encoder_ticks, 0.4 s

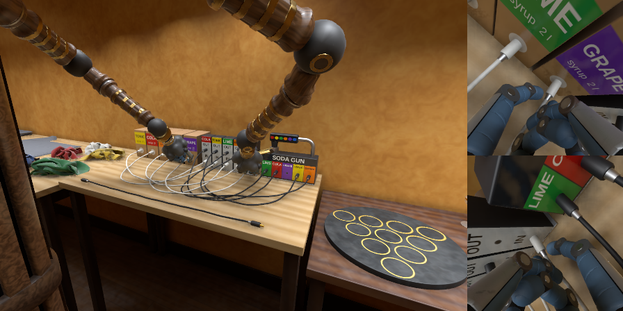R joints 51 71 -132 92 -6 -29 -57, 764 -238 45, 69 24 -68, -72 24 -65, 0, tips 0 22 148, 17 0 179, 0 -25 100, -18 0 179. L joints 29 71 -130 92 11 -56 -69, 764 113 46, 69 0 -72, 72 0 69, 0, tips 0 -23 144, 17 0 179, 0 25 102, -18 0 179. Torso joints 525. Base. Camera -224 -607 429, 87 39 -29, 41 -91 1
2633,2858,543,3090,1974,1723,1399,0,0,22,148,17,0,179,0,-25,100,-18,0,179,2381,2861,566,3090,2167,1407,1263,0,0,-23,144,17,0,179,0,25,102,-18,0,179,525,0,0,2048

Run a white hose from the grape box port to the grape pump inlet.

2651,2892,537,3157,1989,1692,1397,0,0,24,144,17,0,179,0,-25,110,-17,0,179,2395,2893,565,3154,2179,1372,1270,0,0,-31,131,17,0,178,0,25,112,-17,0,179,526,0,0,2048
